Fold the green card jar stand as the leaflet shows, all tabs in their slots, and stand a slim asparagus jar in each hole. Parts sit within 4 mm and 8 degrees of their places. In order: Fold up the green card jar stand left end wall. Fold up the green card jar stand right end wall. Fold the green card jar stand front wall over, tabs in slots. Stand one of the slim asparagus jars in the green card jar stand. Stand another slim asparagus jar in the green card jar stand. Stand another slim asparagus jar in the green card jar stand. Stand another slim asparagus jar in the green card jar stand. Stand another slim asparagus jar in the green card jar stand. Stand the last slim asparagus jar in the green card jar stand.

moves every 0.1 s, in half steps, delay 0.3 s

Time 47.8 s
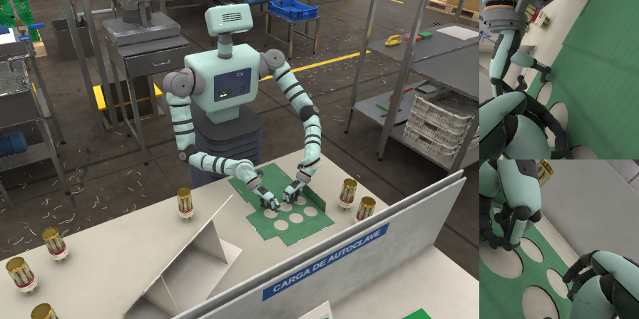C537 R532763512523594474562465430031t512509591i513569591m505537562e441736573 L554768527505598480587506549000t514466589i516458590m506462553e579710615

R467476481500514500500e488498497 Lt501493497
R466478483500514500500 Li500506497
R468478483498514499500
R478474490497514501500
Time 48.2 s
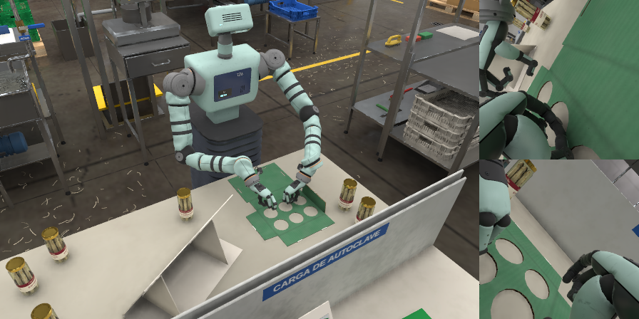C537 R528757508523593470556463426031t512509591i513569591m505537562e438735570 L554768526505598480587506550000t515466589i517459590m506462553e579710615

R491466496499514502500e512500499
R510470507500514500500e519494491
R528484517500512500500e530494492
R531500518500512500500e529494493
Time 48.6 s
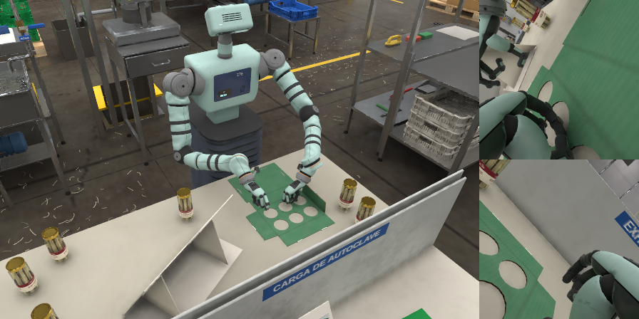C537 R521752504520593468548462421031t512509591i513569591m505537562e437735571 L554768526505598480587506550000t514466589i518459590m506462553e579709615

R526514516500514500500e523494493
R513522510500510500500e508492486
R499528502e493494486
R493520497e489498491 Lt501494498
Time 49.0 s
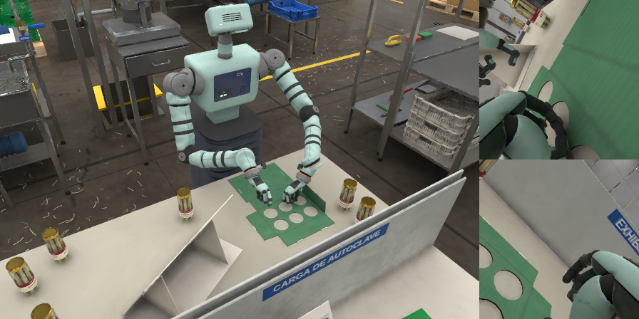C537 R525749506516593466539462416031t512509591i513569591m505537562e442734570 L554768526505598480587506550000t514466589i518459590m506462553e579709615

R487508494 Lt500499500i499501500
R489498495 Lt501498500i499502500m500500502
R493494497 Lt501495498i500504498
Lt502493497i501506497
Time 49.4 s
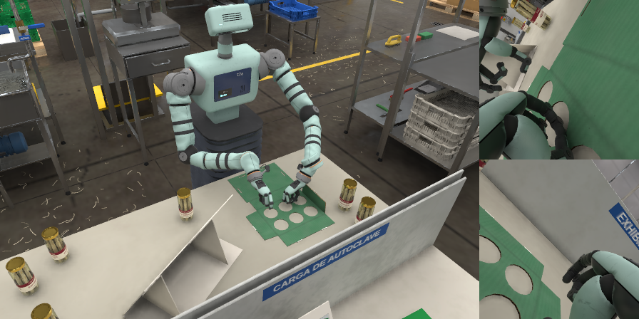C537 R526755507515593465535462414031t512509591i513569591m505537562e442733568 L554768526505598480587506550000t514466589i518459590m506462553e579709615

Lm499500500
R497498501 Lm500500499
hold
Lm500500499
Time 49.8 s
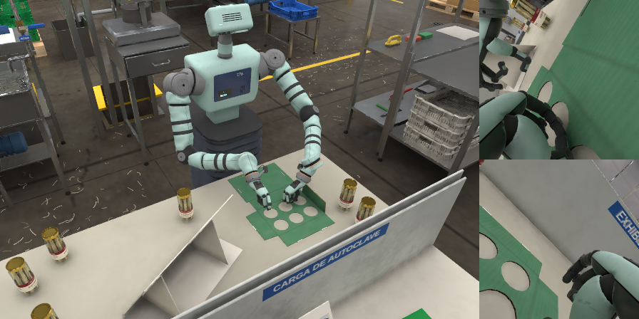C537 R525754506515593465536462414031t512509591i513569591m505537562e440733567 L554768527505598480587506550000t514466590i517458590m506462554e579709615

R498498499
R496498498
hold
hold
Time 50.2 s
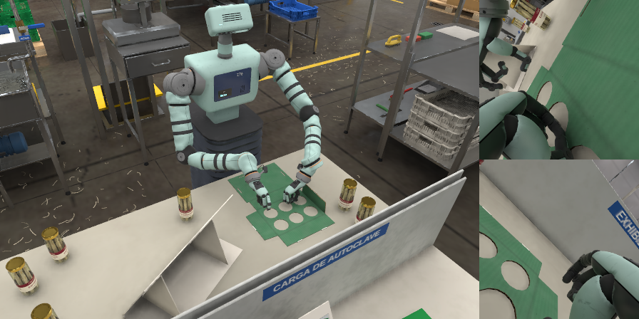C537 R524754506515593465536462414031t512509591i513569591m505537562e440733567 L554768527505598480587506550000t514466589i516458590m506462553e579710615

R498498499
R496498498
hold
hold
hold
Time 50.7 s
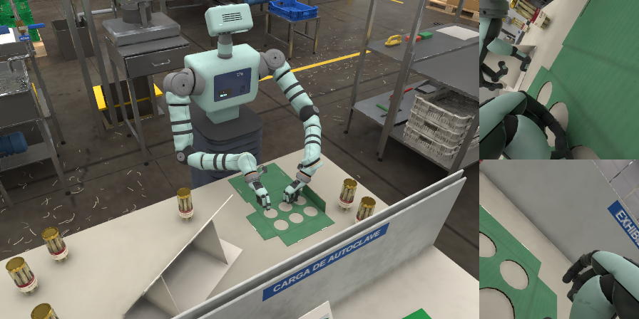C537 R524754506515593465536462414031t512509591i513569591m505537562e440733567 L554768527505598480587506550000t514466589i516458590m505462553e579710615

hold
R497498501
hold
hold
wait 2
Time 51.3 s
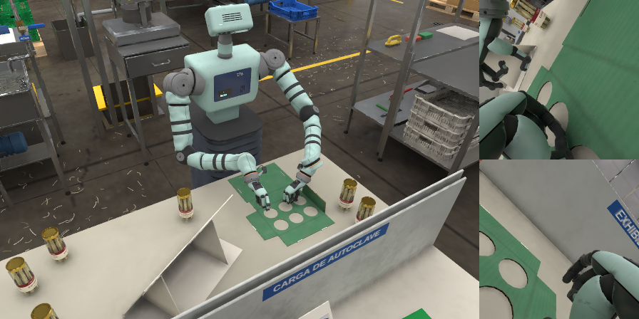C537 R523755506515593465536462414031t512509591i513569591m505537562e439733567 L554768527505598480587506550000t514466589i516458590m505462553e579710615

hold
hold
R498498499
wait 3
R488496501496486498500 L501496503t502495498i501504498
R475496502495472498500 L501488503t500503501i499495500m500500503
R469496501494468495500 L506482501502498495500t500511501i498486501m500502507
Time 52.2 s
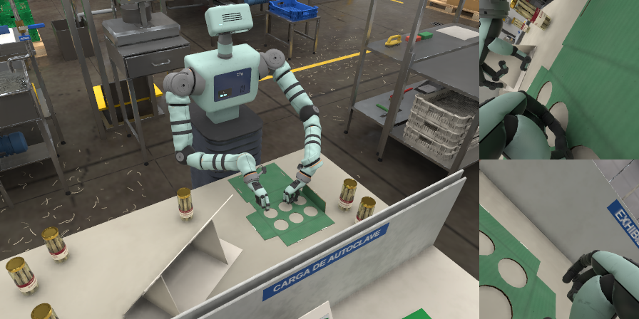C537 R523755505515593465536462414031t512509591i513569591m505537562e439733567 L554768527505598480587506550000t514466589i516458590m505462553e579710615

R470494504494468493500 L512478499505496489500t500514500i498483501m500501506
R470494504494468493500 Lt500512501i498486501m500500505
R470496504494468495500 L504492502t500507500m500499504
R472498503495468496500
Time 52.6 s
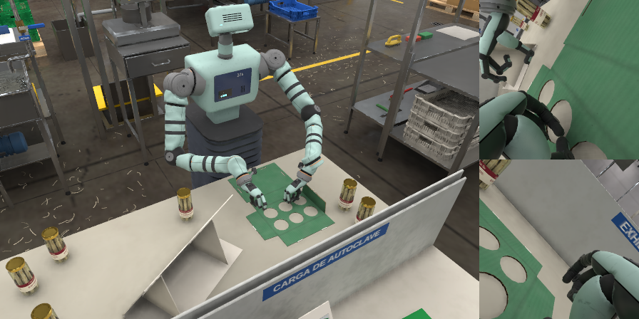C537 R519754505524591465550458424031t512509591i513569591m505537562e428731563 L555766527508598481586502551002t514471590i515451591m505464557e581708615

R472500503495468496500 Lm500500502
R477506503495474496500
R481514503497480497500
R488524501499486497500
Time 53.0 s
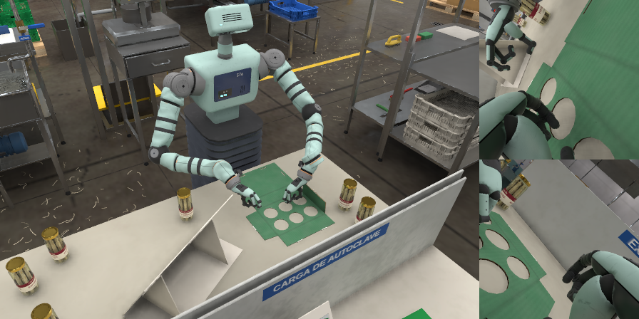C537 R513754506535588468565453440031t512509591i513569591m505537562e413724557 L556765526510598482586500551016t514480590i514440592m505463562e581707615

R495530502499492497500
R498518504
R499504502
R499498502
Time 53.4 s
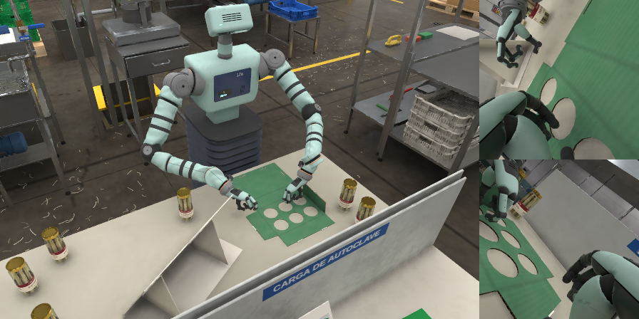C537 R509759506541587472571450451031t512509591i513569591m505537562e407719554 L556765526510598482586500551017t514481590i514440592m505463562e581707615

hold
hold
hold
R501496503
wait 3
L499500502t500498500i500502500
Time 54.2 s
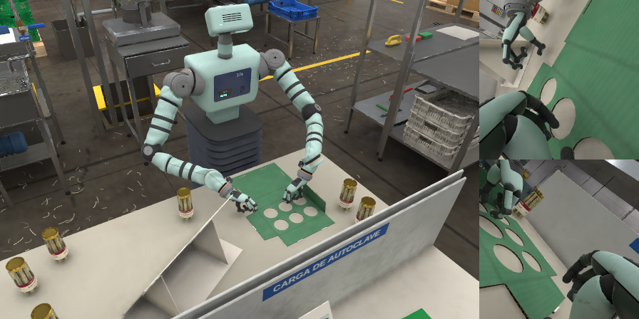C537 R509761506542586472571450451031t512509591i513569591m505537562e407720555 L556765526510598482586500551017t514481590i514440592m505463562e581707615

L499504502t500496499i500504499m500500498
L500508504t500499500i500501500m499500500
L500508504m500500501
L499508502m500500501
L499508502
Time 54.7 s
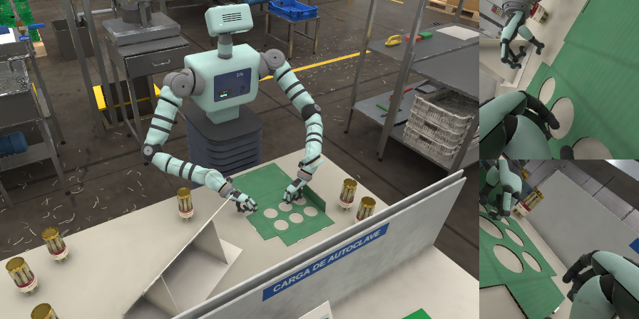C537 R509760506542586472571450451031t512509591i513569591m505537562e407720555 L556766526510598482586500551013t514479590i514442591m505463562e581707615

L499506502t500501500
L499506502
L501508503
L501496503
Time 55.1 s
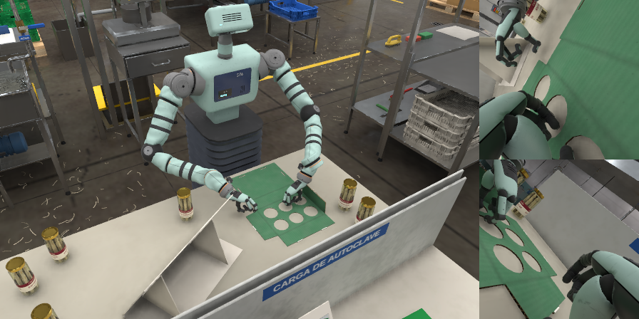C537 R509760506542586472571450451031t512509591i513569591m505537562e407720555 L556769526510598482586500551015t514479590i514442591m505463563e580708615

hold
Li500499501
hold
hold
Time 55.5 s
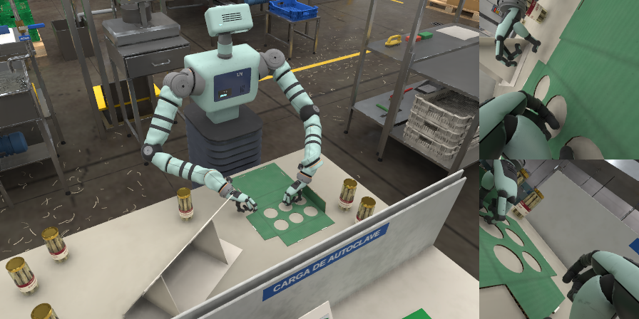C537 R509761506542586472571450451031t512509591i513569591m505537562e407720555 L556769526510598482586500551015t514480590i514442591m505463563e579708614

hold
Lt500497500i500503500
Lt501495500i501505500
L501496503
Li500505500
Lt500498500i500505500
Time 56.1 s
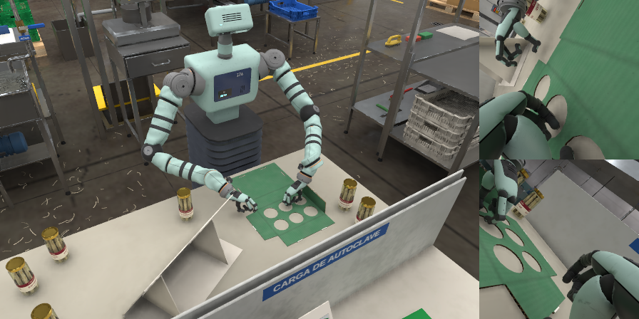C537 R509760506542586472571450451031t512509591i513569591m505537562e407720555 L556769526510598482586500551014t514479590i514442591m505463563e580708614

Li500505500
Lt500498500i500499500
Lt500499500
L499496502t500500499i500502499m500500499
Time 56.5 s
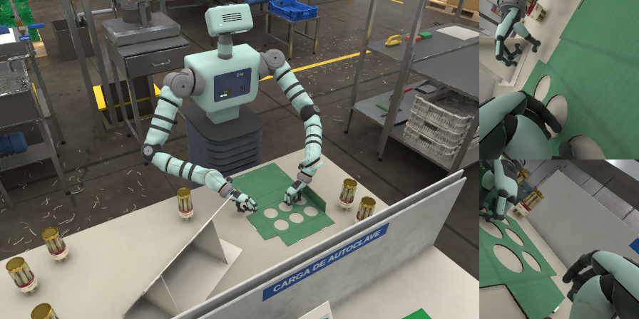C537 R509760506542586472571450451031t512509591i513569591m505537562e407720555 L556768526510598482586500551007t515475590i515448592m505463562e580708614

Lt500499499i501505499m500500497
Lt500498499
Li501504499m500500497
L500496504t500496499m500500497
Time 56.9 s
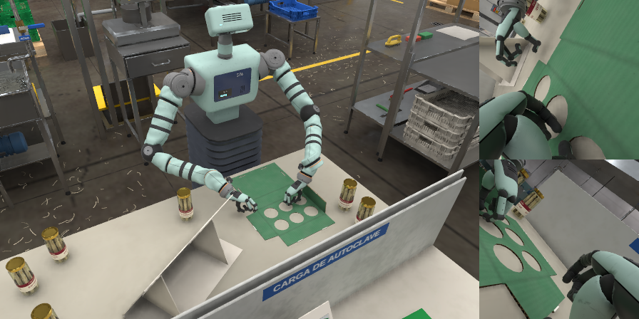C537 R509761506542586472571450451031t512509591i513569591m505537562e407720555 L556768526510598482586500551006t515474590i515448591m505463562e580708614

Lt500496498
Li500504499m500500497
Lt500495498
L499496502
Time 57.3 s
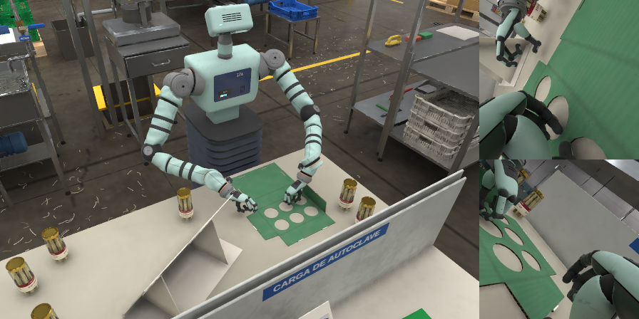C537 R509761506542586472571450451031t512509591i513569591m505537562e407720555 L556768526510598482586500551005t515475591i516450591m505463558e580708615

Lt501497499i501503499m500499499
Lt500498499i500502499
Lm500500501
Lt500498499
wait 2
R501502503 L501486503499500502500
R501508503 L501476503498500504500
R499510502 L499472502497500503500
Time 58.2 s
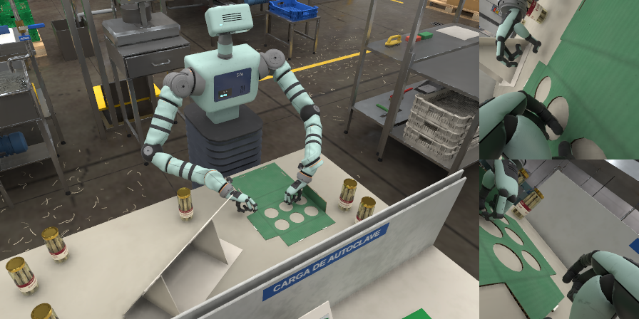C537 R509760506542586472571450451031t512509591i513569591m505537562e407720555 L556768526510598482586500551005t514474590i515451592m505463556e580708615

R499510502 L499472502497500503500
L501472503498500505500
R501498503 L501474503498500505500
L499484502
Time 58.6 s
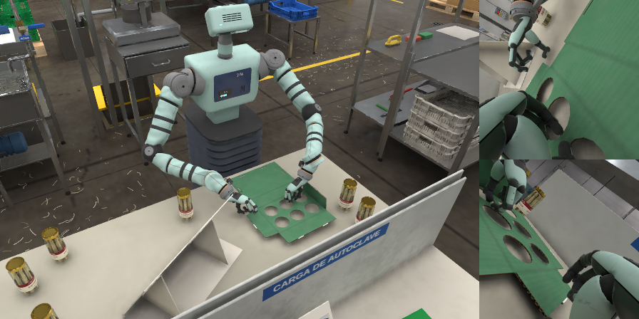C537 R509763506541587472571450451031t512509591i513569591m505537562e408721556 L556764526509598481586502551005t514474590i515451592m505463556e582707615

Lt500498500i500502500m500500501
Lt500498501i500501501m500500506
Lt500496501i500504501
Lt500496500i500504500
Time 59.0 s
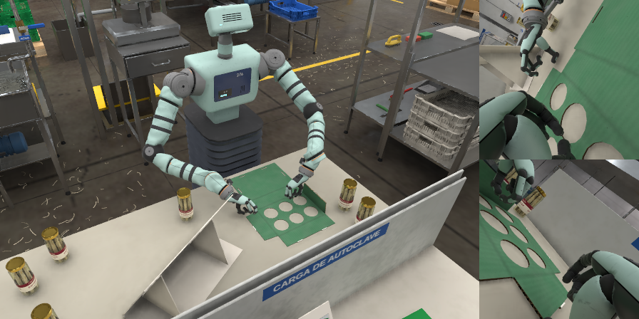C537 R509763506541586472571450451031t512509591i513569591m505537562e408722557 L556760526506598479586505551002t515473590i515453591m505463556e583707617

Lt500495500i501504500
Lt500496500
L499496502t500496500
L499494502t500496500
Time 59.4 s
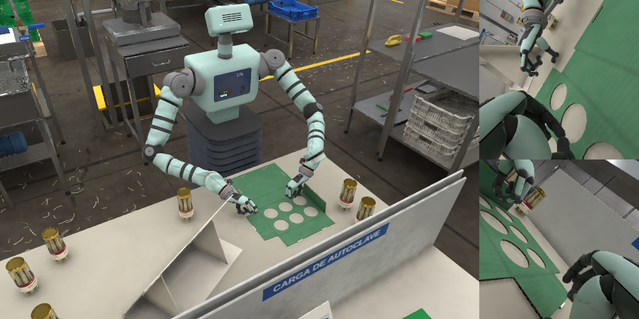C537 R510763506542586472571450451031t512509591i513569591m505537562e408722557 L556760526506598479586505551000t515469590i516456592m505463562e583707616

Lt500499499i500503498
Lt500498499i500504498m500500498
Lm500500497
L500498504t501498498m500500498
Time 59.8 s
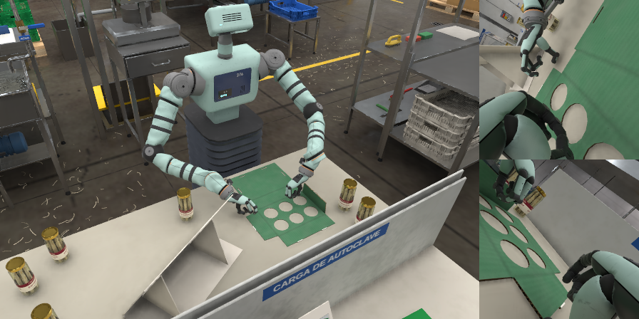C537 R510763506542586472571450451031t512509591i513569591m505537562e408722557 L556760526506598479586505551000t514466591i516456592m505463562e583706616

L501512503502500496500t500500499i500500499
L502530501504500491500t500507501i499492500m500500501
L500526500504500491500t500513501i498484500m500500502
Lt500513501i498484500
L501498503
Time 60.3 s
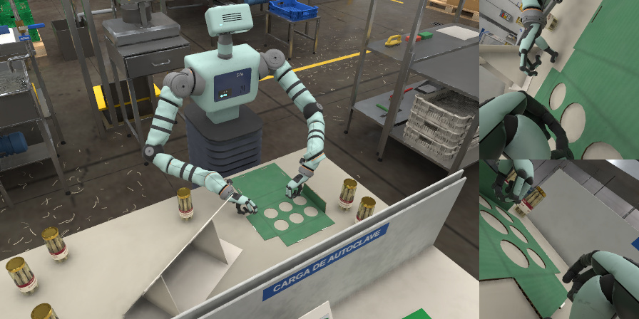C537 R510763506542586472571450451031t512509591i513569591m505537562e408722557 L556761526507598480586504551000t514467590i516458592m505463560e583707616

Lt500505499
hold
hold
L499498502t500499500i500501500
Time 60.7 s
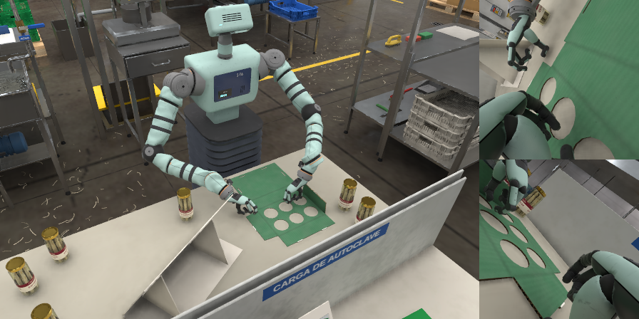C537 R509763506542586472571450451031t512509591i513569591m505537562e408722557 L556765526511598482586500551014t514479591i514442592m505463562e581707615

L499502502
L499506502
L498508504
L498508504
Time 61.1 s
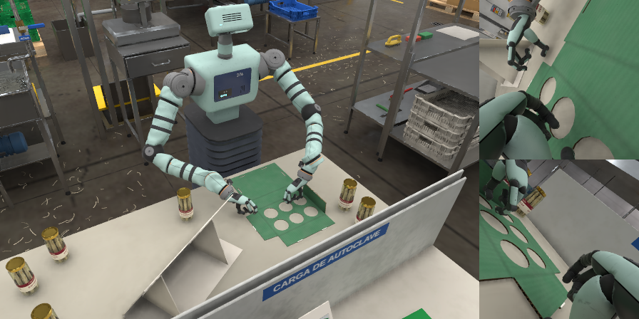C537 R509763506542586472571450451031t512509591i513569591m505537562e408722557 L556765526511598482586500551016t514481591i514441592m505463562e581707615

L499508502
L501508503
L501506503
L501506503
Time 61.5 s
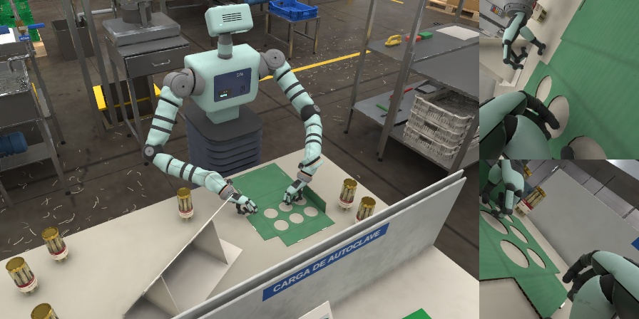C537 R510763506542586472571450451031t512509591i513569591m505537562e408722557 L556768526511598482586500551015t514480591i514441592m505463562e580708615

L501496503
hold
hold
hold
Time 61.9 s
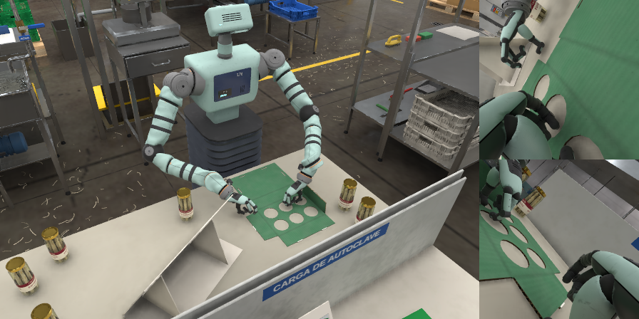C537 R509763506542586472571450451031t512509591i513569591m505537562e408722557 L556769526511598482586500551015t514480590i514442591m505463562e579709614

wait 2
Lt500499500i500502500
Lt500496500i500505500
L499496502
Lt500496500i500505500
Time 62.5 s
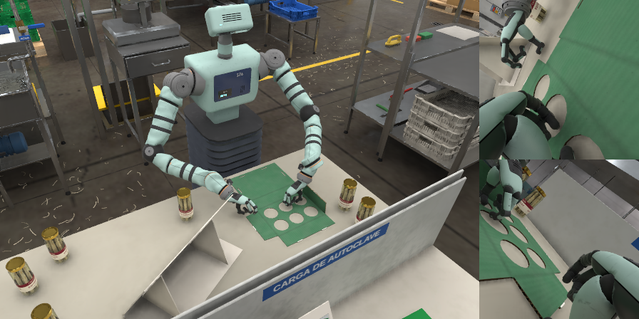C537 R509763506542586472571450451031t512509591i513569591m505537562e408722557 L556768526511598482586500551015t514480591i514441591m505463562e579708614

L499494502i501505500
Lt500498500i500505500
Lt500498500i500505500
Lt500497500i500505500
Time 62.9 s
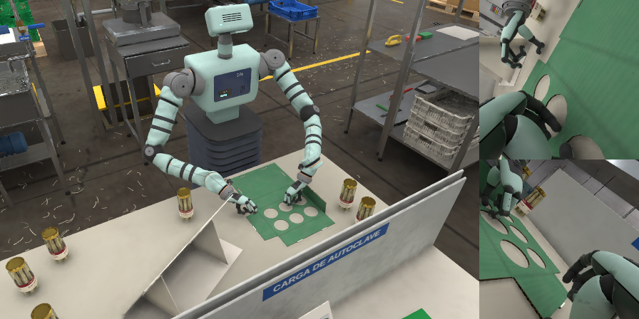C537 R510763506542586472571450451031t512509591i513569591m505537562e408722557 L556768526511598482586500551009t514476591i515447591m505463562e579708614

L501496503t500501500i500501500
Lt501499498i501502498m500500499
L501496503t501498498i501503498m500500497
Lt501496498i501504498
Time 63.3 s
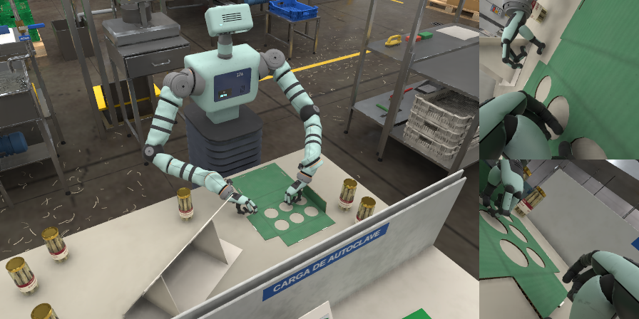C537 R509763506542586472571450451031t512509591i513569591m505537562e408722557 L556768526511598482586500551005t514474591i515451592m505463562e579708614

Lt500497499m500500497
Lt500498499i500503499m500500497
hold
hold
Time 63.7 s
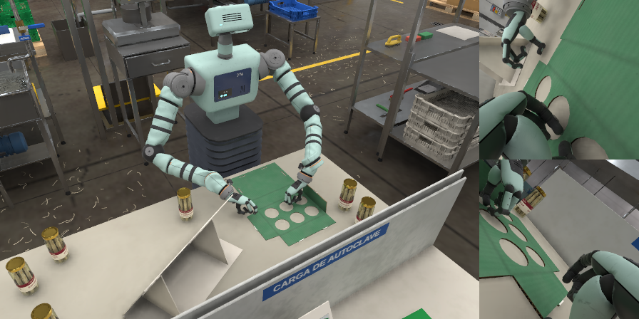C537 R510763506542587472571450451031t512509591i513569591m505537562e408722557 L556768526511598482586500551005t515474590i516451591m506463559e580708614

hold
hold
L498484504499500502500
L498474504498500504500
L501472503498500505500
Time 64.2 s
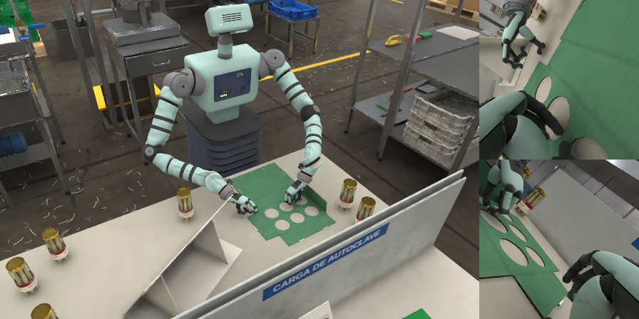C537 R509763506542586472571450451031t512509591i513569591m505537562e408722557 L556768526511598482586500551005t515474590i515452592m506463557e580708614

L501472503498500505500
L501474503498500504500
L499474502498500504500
L499482502
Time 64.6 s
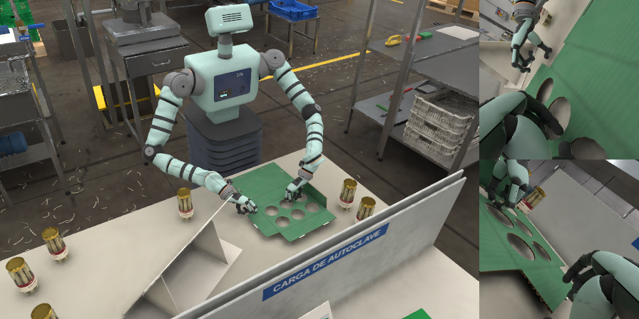C537 R509763506542586472571450451031t512509591i513569591m505537562e408722557 L556763526508598481586503551005t515474590i515451592m506463557e581707615

hold
Lt500498500i500502500
Lt500498500
Lt500496501i500503501m500500506
